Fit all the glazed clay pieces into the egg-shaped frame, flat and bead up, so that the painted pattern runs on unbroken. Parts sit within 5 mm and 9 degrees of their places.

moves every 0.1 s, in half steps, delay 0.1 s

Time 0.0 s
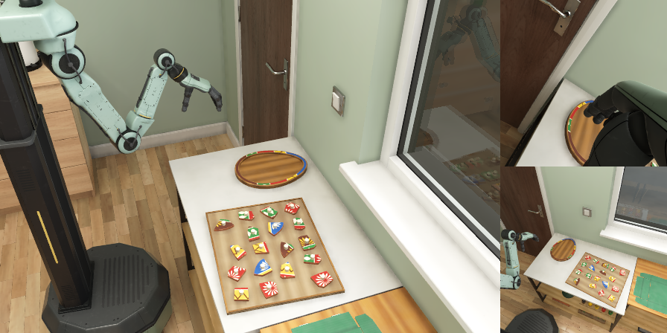C537 R447754684500600500598500519115t519487648i527625649m505626650r484626645e376763642

hold
B500500498
B500500494
B500500487
B500500480
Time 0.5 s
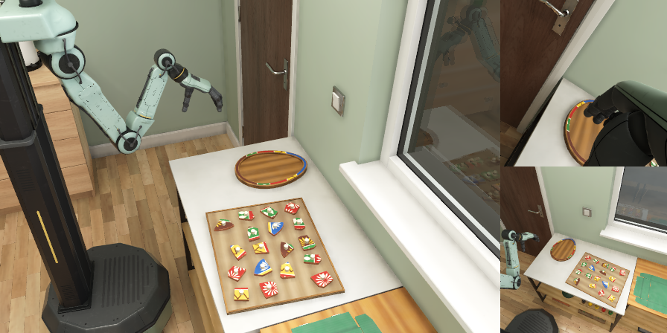C537 R448754682500600500599500517115t519487648i527625649m505626650r484626645e376763641

B500500474
R502500498 B500500469
B500500463
B500500458
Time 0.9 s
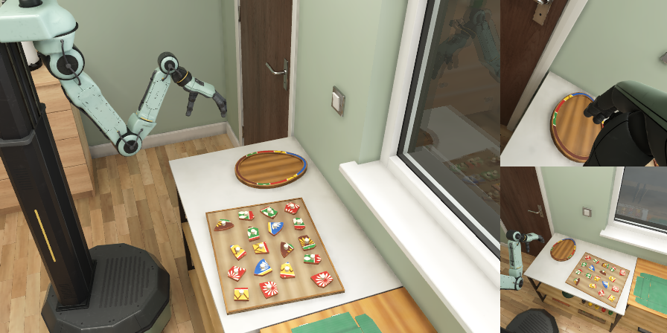C537 R454754670500600500600500508115t519487648i527625649m505626650r484626645e378763636

B500500453
B500500449
R499500498 B500500445
B500500441
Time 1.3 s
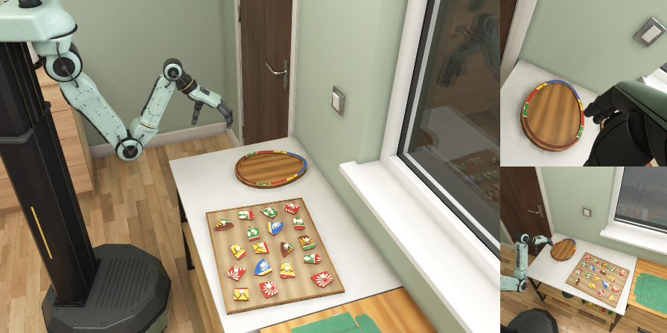C537 R461754650500600500600500492115t519487648i527625649m505626650r484626645e381763628

B500500438
B500500436
B500500434
B500500432
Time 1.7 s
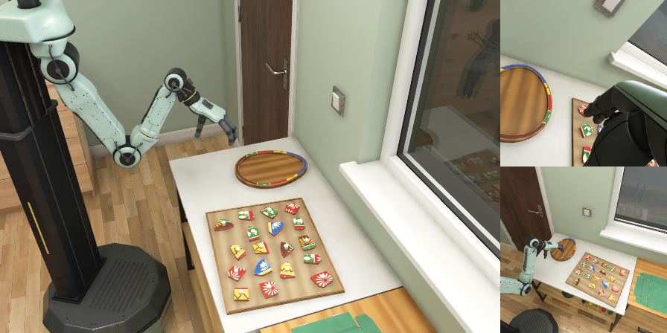C537 R465754622500600500596500473115t519487648i527625649m505626650r484626645e382763617

B500500432
B500500432
B500500432
B500500433
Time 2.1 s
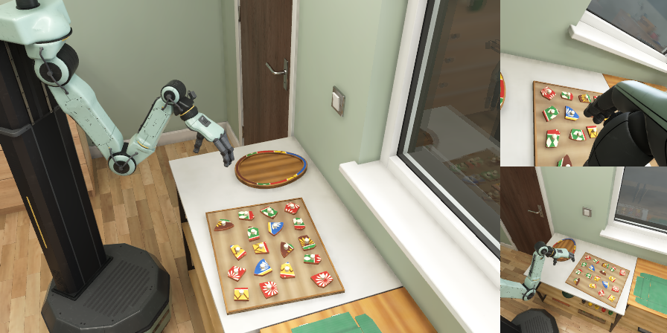C537 R463754593500600500588500453115t519487648i527625649m505626650r484626645e381763605

B500500435
B500500438
B500500440
B500500443
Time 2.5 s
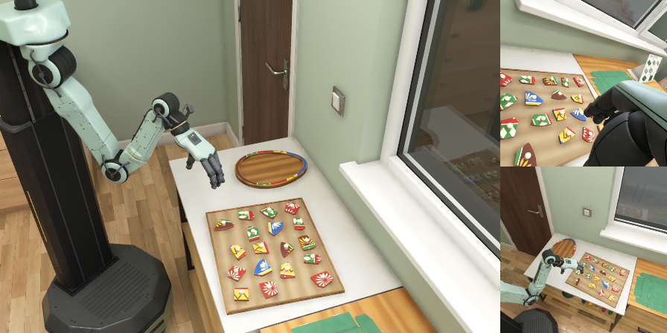C537 R456754567500600500578500437115t519487648i527625649m505626650r484626645e378763595

B500500447
B500500452
B500500457
B500500461
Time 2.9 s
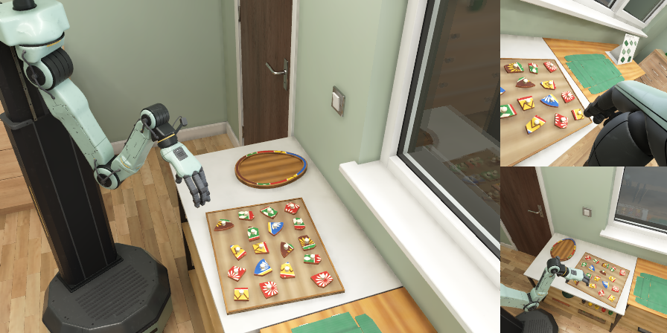C537 R447754548500600500567500426115t519487648i527625649m505626650r484626645e374763587

B500500466
B500500473
R501500503 B500500479
B500500485
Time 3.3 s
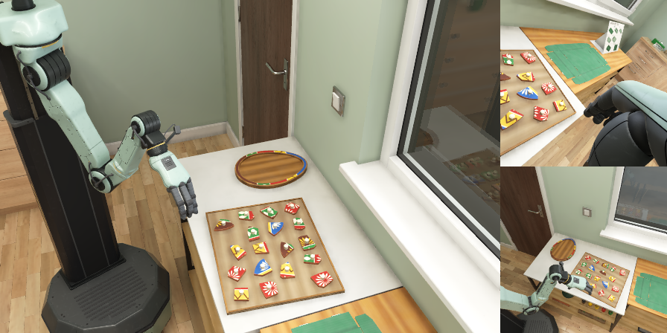C537 R441754538500600500560500420115t519487648i527625649m505626650r484626645e371763583

B500500491
B500500498
B501500505
B503500514
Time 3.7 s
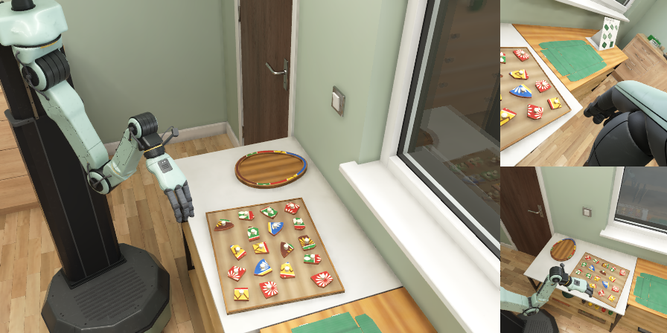C537 R440754536500600500560500420115t519487648i527625649m505626650r484626645e371763583

B505500522
R502500501 B507500530
B508500537
R502500501 B510500543
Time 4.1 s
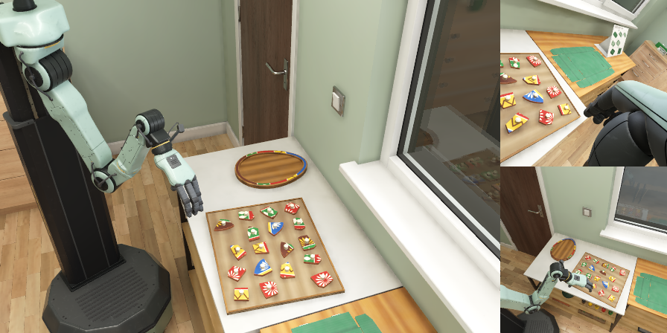C537 R448754544500600500566500425115t519487648i527625649m505626650r484626645e376763584

B511500549
R502500501 B512501554
B513501559
B514501562
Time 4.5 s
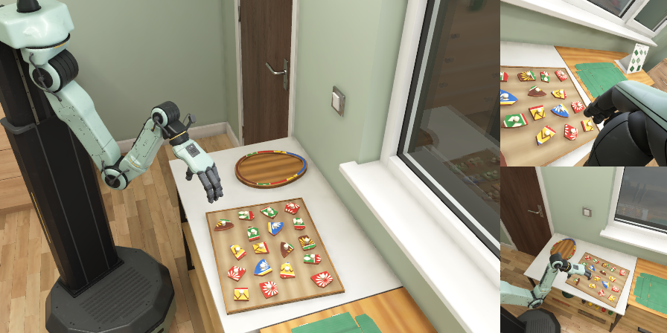C537 R462754562500600500578500437115t519487648i527625649m505626650r484626645e384763589

B515501564
R499500502 B515501565
B515501565
B515501565
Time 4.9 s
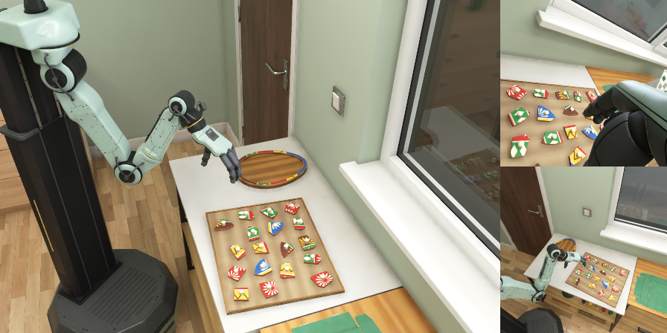C537 R475754585500600500589500454115t519487648i527625649m505626650r484626645e392763596

B515501565
B514501562
B513501558
B512501553
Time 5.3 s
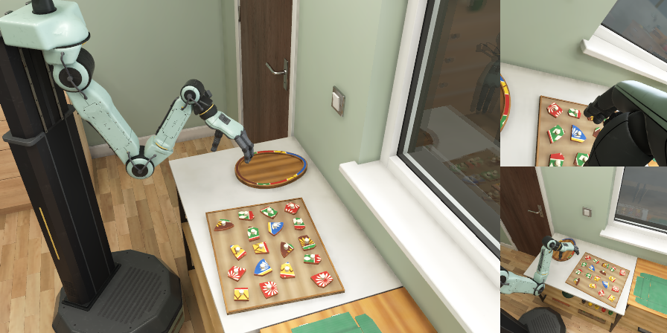C537 R482754609500600500596500471115t519487648i527625649m505626650r484626645e399763605

B511501548
B510501542
B508501535
R501500497 B506500528
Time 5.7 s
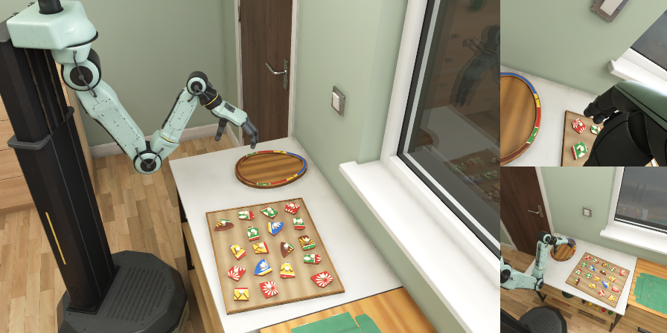C537 R484754627500600500599500484115t519487648i527625649m505626650r484626645e403763611

B504500520
R499498498 B503500513
R499498498
hold
